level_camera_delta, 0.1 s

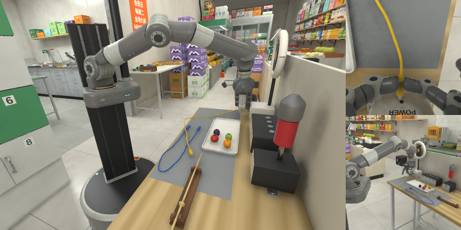R 344 325 790, 6 100 5, 40 -7 92, 3, tips 0 -18 158, 30 93 177, 0 8 161, -30 93 177. Camera 1159, -2 39 92, 100 6 0

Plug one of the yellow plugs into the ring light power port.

R503499501501500501497t500509494i500500500m500487492r500500500
